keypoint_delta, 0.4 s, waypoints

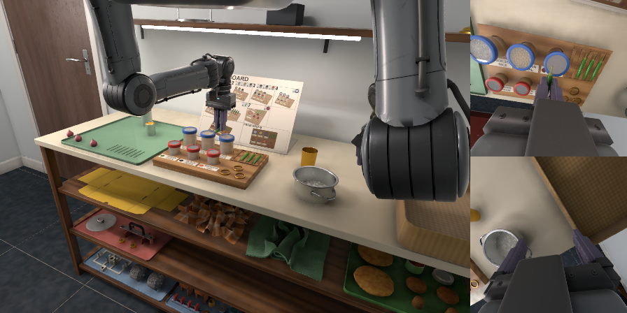R 385 330 654, 25 94 23, 66 0 -75, 94. L -41 353 982, -1 100 0, 91 1 -42, 9. Base. Camera 1289, 1 43 90, 100 -3 0

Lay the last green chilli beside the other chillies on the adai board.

R500500500 L571554487498499501506500497 B500500500
